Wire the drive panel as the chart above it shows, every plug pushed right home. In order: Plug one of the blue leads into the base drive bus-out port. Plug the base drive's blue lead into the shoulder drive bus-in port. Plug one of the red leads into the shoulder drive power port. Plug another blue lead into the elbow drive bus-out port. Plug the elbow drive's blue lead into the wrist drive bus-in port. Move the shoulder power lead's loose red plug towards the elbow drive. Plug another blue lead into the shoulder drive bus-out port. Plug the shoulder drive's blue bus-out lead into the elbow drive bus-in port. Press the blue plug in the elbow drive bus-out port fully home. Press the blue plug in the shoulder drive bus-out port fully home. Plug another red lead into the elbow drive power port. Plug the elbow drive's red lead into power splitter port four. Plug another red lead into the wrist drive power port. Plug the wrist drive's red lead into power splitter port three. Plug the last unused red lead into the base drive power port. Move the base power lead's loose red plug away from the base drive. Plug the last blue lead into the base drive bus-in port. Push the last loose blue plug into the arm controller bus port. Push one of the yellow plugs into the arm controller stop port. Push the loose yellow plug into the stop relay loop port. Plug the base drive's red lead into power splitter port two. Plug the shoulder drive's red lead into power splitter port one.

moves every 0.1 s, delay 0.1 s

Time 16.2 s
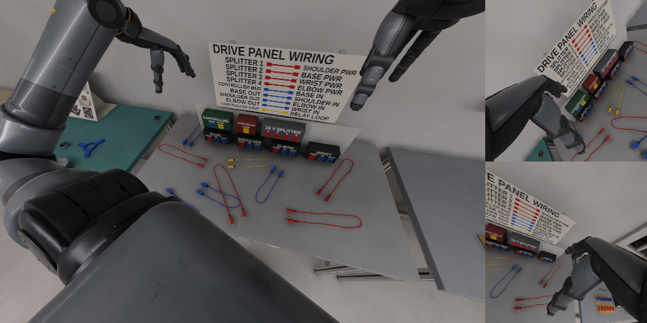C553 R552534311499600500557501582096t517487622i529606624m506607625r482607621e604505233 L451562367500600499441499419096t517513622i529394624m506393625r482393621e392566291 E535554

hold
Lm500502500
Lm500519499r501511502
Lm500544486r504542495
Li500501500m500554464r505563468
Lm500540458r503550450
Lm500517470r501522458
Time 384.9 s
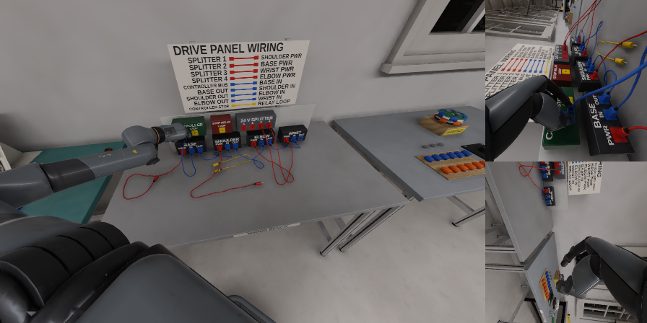C544 R646580279569563536468482593017t516523623i526569625m506544575r487540567e604570154 L432612403490564576408523469003t516466624i525440625m506455563r486457556e386559280 E530544

L499500502t502488496i499510496
L499500502t502486495i499513495
Lt503484494i499515494
Lt503483494i498517493
Lt504481493i499519492
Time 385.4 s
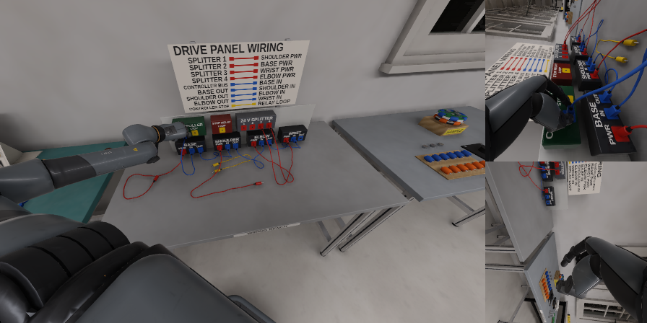C544 R646580279569563536468482593017t516523623i526569625m506544575r487540567e604570154 L432612404491564576408523469002t515465623i525440625m506455563r486457556e386558281 E530544

Lt505474489i498525488m500500501
L499501505t507462480i497536478r500500501
L499501508t509459477i497539475
L499501511
L498502515t510459477m500500499
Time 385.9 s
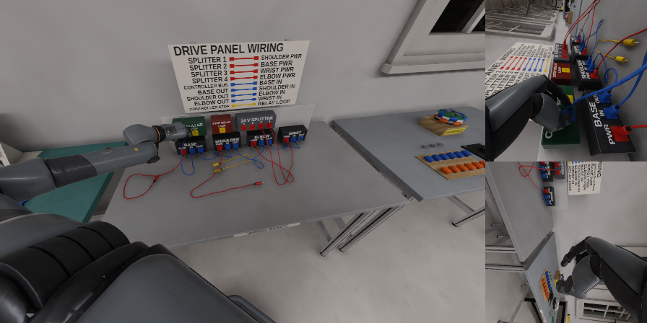C544 R646580279569563536468482593017t516523623i526569625m506544575r487540567e604570155 L432612405491565576408523469000t514464623i525441624m506455564r486457557e386558283 E530544

L498502517t509460477i497539475r500500499
R500501504 L498502516
R500501504 L498502515
hold
hold
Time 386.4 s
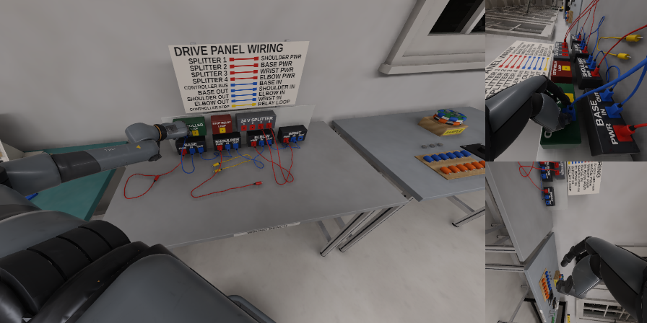C543 R646580279569563536468481593017t516523623i526569625m506544575r487540567e604570156 L431612408491565576408523469000t513464622i525441624m506455563r486457556e387557287 E530544

hold
L499502505t507468485i497531483
L499502500t502489497i499511496
L499502499t501500500i500499500
R499500502 L499501499t501501500i500499500
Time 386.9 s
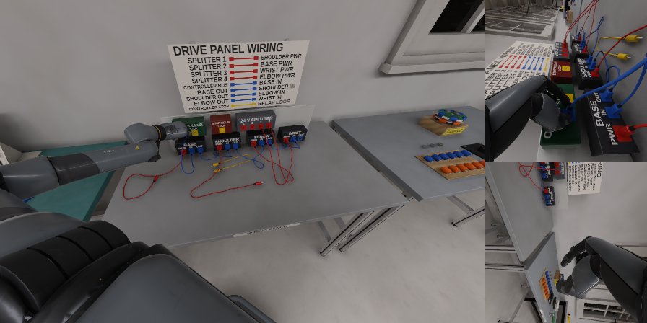C544 R647580279569563536468482593017t516523623i526569625m506544575r487540567e604570154 L431612406490564576408523469000t512465623i525441624m506455563r486457556e387558283 E530544

L500498497t501501500i500498500
L501494494t501502500i500499500
L501489490t501506500i500496500m500500502r500501502
R500500500 L502486485499498500500t502506500m500501504r500501504
L505490476495490498500t503508500i501493500m500501507r500501505
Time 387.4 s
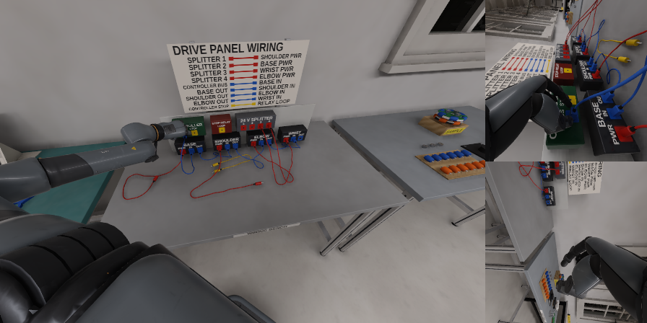C544 R646580279569563536468482593017t516523623i526569625m506544575r487540567e604570154 L431609403490564576408523468008t513470623i525436625m506455564r487458557e386557280 E530544

L507495468490481496500i501496500m500501507r500501505
R500499499 L508496466486475493500m500500506r500501505
L508497467485472490500t501501500m500500504r500501505
L508497469486470488500t501500501m500500503
L507498470487469487500
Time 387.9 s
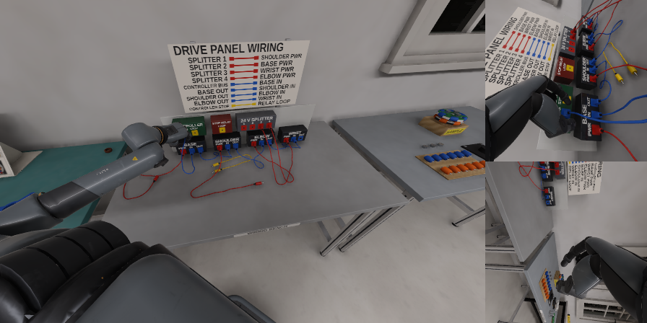C544 R646580279569563536468482593017t516523623i526569625m506544575r487540567e604570154 L435608385474581552431522431016t516476623i525431625m506456574r487460566e386576267 E530544

L506499472488470486500
R500500500 L505501473490470484500e508516502
L507505474491470483500
L509508476493470483500
L511513480495471482500
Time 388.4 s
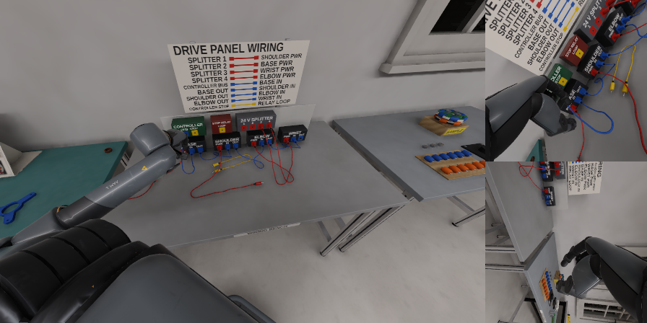C544 R646580279569563536468482593017t516523623i526569625m506544575r487540567e604570154 L439609369479595522486519403016t517476624i525431625m506456575r487460566e391589266 E530544

L513517485497471482500
L514522491498470482500
L515525496500470481500e521526504
L515529501503471481500e524527502
L515530504505471483500e527528500
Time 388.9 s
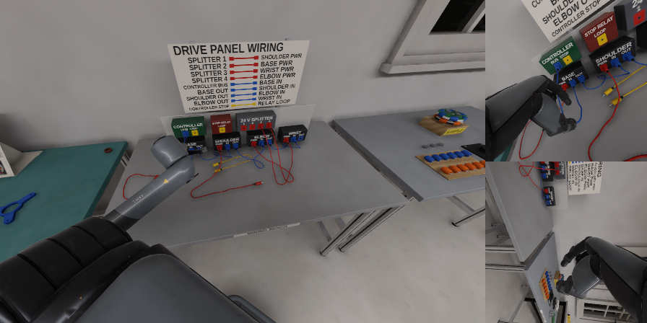C544 R646580279569563536468482593017t516523623i526569625m506544575r487540567e604570154 L447620363504599514544511411016t517476624i525431625m506456575r487460566e400603267 E530544

L516533505506472484500e530528498
L517534505507474485500e530525495
L513531504505482490500
L508525503503491495500
L504515501
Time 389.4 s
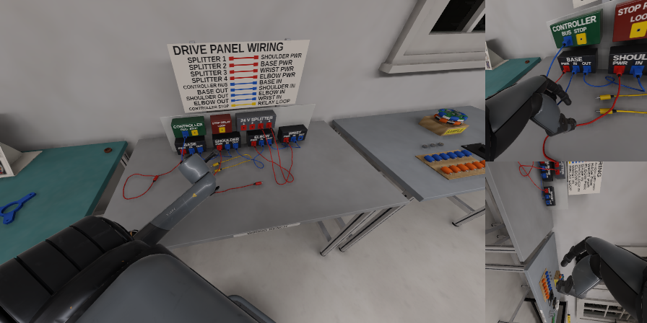C544 R646580279569563536468482593017t516523623i526569625m506544575r487540567e604570154 L456636366518594529579504439016t517476624i525431625m506456575r487460566e414616265 E530544

hold
hold
hold
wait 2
L499500500
L499499501
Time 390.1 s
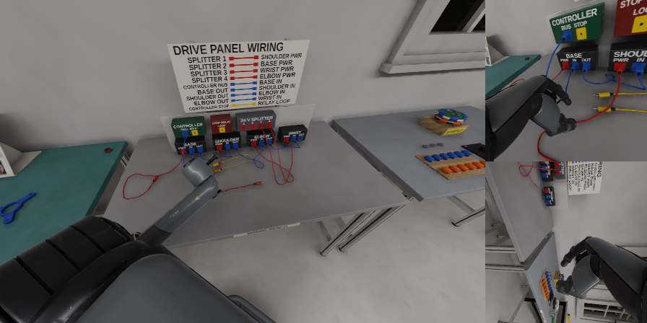C544 R646580279569563536468482593017t516523623i526569625m506544575r487540567e604570154 L457638366519593530580503439016t517476624i525431625m506456575r487460566e416617264 E530544

hold
hold
hold
L500510499t500494500i499504501
L500519499
L501522499i499505500
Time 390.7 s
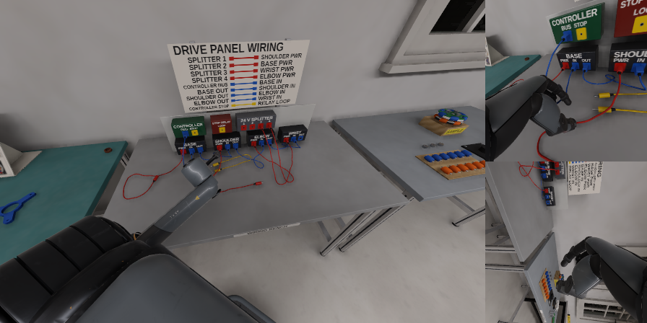C544 R646580279569563536468482593017t516523623i526569625m506544575r487540567e604570154 L456640366519593530580503439014t517475624i525432625m506456575r487460566e416617264 E530544

L501520499t501495499i500506498e499499496
L500517499t500499500i500502500
L499513500
hold
hold
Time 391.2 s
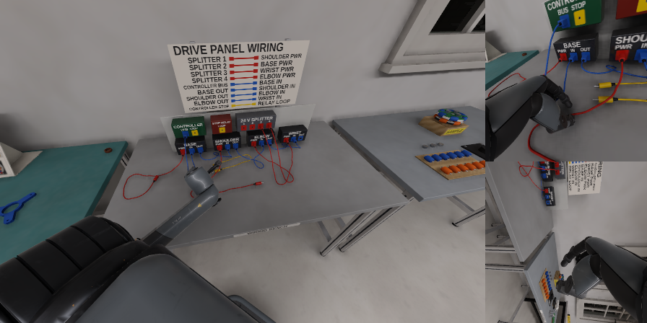C544 R646580279569563536468482593017t516523623i526569625m506544575r487540567e604570155 L457648366519593531579504439005t517468623i525438625m506456575r487460566e416617262 E530544

L500507501t498503501
Lt498504501
Lt499503500i500502499
L499506501t499502500
L499504501t499500501i500504500
Lt499498501i500504500
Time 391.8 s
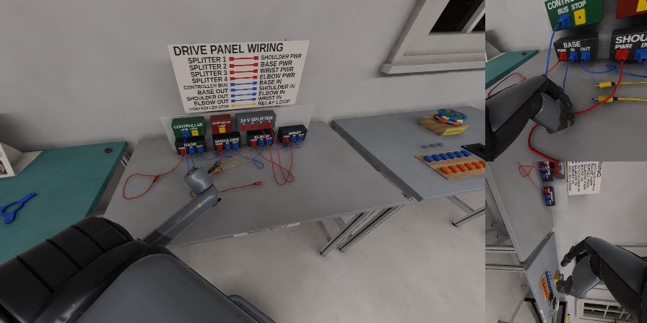C544 R646580279569563536468482593017t516523623i526569625m506544575r487540567e604570155 L457648366519593530579503439004t518468623i525439625m506456575r487460566e416617262 E530544

Li500505500
L500504501t499495500i500505500
Lt499495500i500505500
Lt499494500i499505500
L500504501t499494499i499505499
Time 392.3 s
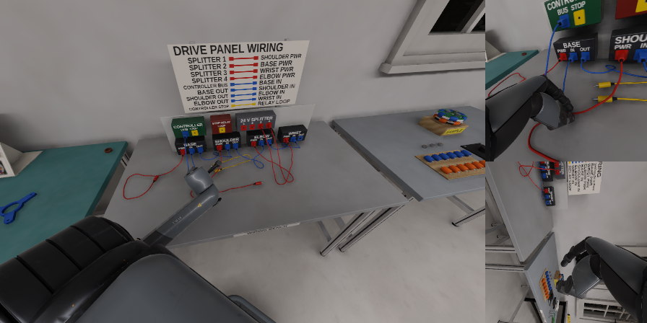C544 R646580279569563536468482593017t516523623i526569625m506544575r487540567e604570155 L457648366519593530579503439000t518464624i524446625m506456575r487460566e416617262 E530544

L508500502500497500500t499493499i499506498
L518495503500494500500t499493499
L528494505500491501500
L534496506499489500500t501493499
L537498507499488500500t501494499
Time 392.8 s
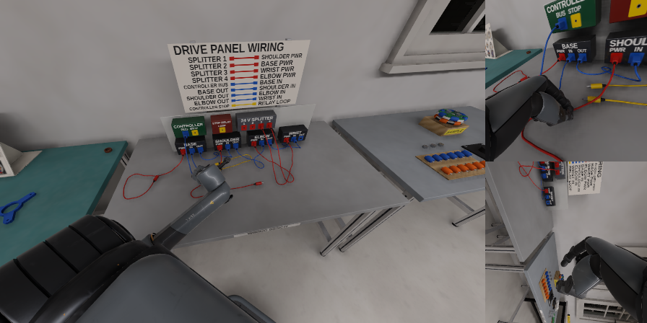C544 R646580279569563536468482593017t516523623i526569625m506544575r487540567e605570154 L466646367516594532585504447000t516460624i524449625m506456575r487460566e423620267 E530544

L536500508500488500500e538507528
L535502510500488500500e537504527
L532504512500489500500t501498499i500501500
L527505512500491500500t501497499i500502500
L521505510500494500500m500500499
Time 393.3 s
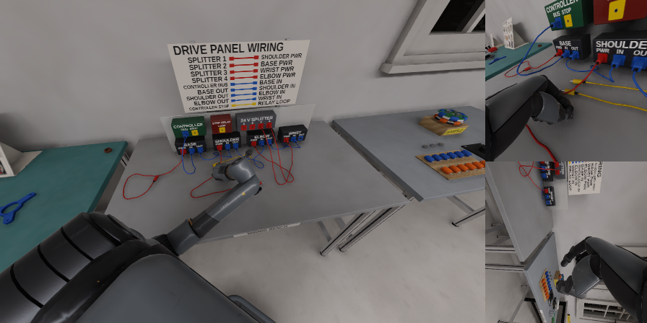C544 R646580279569563536468482593017t516523623i526569625m506544575r487540567e604570154 L484647372508594534594504467000t516459624i524447626m506456575r487460566e444624281 E530544

L511502505t501498499
L503502502t500499499i500502499
Lm500500501
hold
L500502500t501496499i500503499
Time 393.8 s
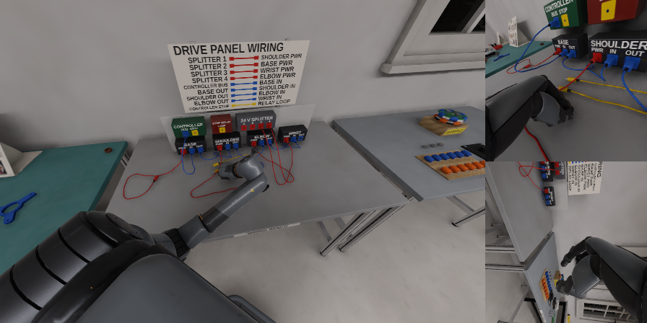C544 R646580279569563536468482593017t516523623i526569625m506544575r487540567e605570154 L488647375507593535595504470000t516459624i524449625m506456575r487460566e451624285 E530544

Lt501494498i500504498m500500499r500500499
Lt501495498i500503499m500500498r500500498
Lt500498499i500501500m500500497
Li500499500m500500499
Lt500497499i500501499
Lt501495498i500504498
Lt501493498i500505498m500500498r500500498
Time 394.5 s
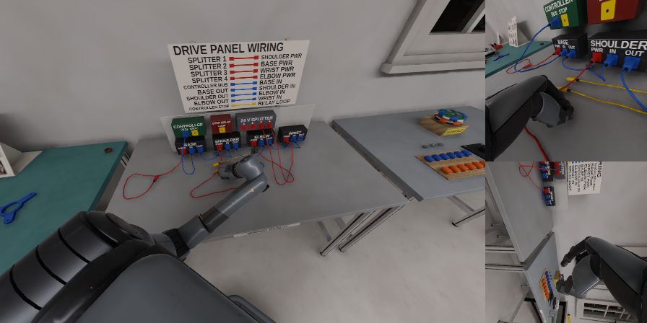C544 R646580279569563536468482593017t516523623i526569625m506544575r487540567e604570154 L488647375507593535595504470000t516459623i524450625m506456573r487460565e450624285 E530544

Lt500497499i500500499m500500497r500500497
Lt500498499i500499500m500500498r500500499
Li500498500m500500501r500500501
Li500499500
Lt500497499m500500501
Lm500500499r500500499
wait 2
Lm500500499
L498493499500501500500t500499499i500498500
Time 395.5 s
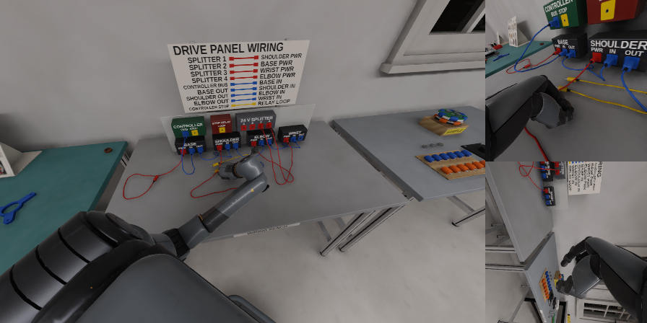C544 R646580279569563536468482593017t516523623i526569625m506544575r487540567e604570154 L488647375507593535595504470000t515460623i524450625m506456571r487460563e450624285 E530544

L496479499500503500500t500505499i501492501m500500502r500500502
L484475497500506500500t500511500i501483502m500500504r500500503
L465485494500508500500t500512500m500500504r500500504e465499487
L451496491500510500500t500508500i501490499e453498476
L447500490500510500500t501503500e452495470
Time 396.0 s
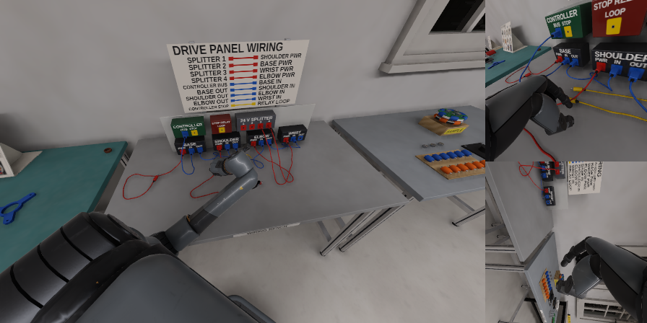C544 R646580279569563536468482593017t516523623i526569625m506544575r487540567e604570154 L478640373510594534592504461009t515471623i525436626m506456574r487460566e442623283 E530544

L455505492500509500500i500500499e460493470
L469514495500507500500t501499501e471493475
L484519497500505500500i500501500
L494519499500503501500
L498514500500502501500i500501500
